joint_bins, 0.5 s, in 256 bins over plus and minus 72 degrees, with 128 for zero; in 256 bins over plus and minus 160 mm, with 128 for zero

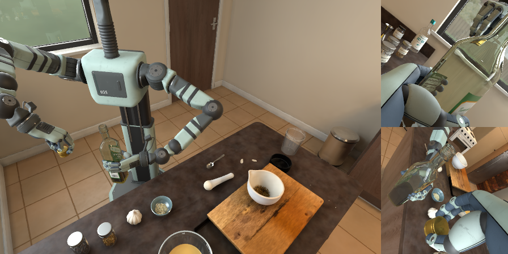R joints 128 18 54 82 24 -52 -92, 505 -7 283, 0 0 -100, -12 99 0, 26, tips 12 19 104, 20 57 105, 5 58 105, -8 36 47. L joints 56 68 83 115 -19 -26 -29, 409 91 165, -27 -96 1, -96 27 1, 55, tips 12 -5 105, 18 -73 105, 3 -71 105, -11 -73 102. Torso joints 832. Camera 953 463 794, -78 -8 -62, -13 99 3

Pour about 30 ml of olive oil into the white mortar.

116 119 135 145 138 195 187 36 128 128 128 128 128 128 128 128 128 128 128 128 125 171 121 152 112 138 127 127 128 128 128 128 128 128 128 128 128 128 128 128 128
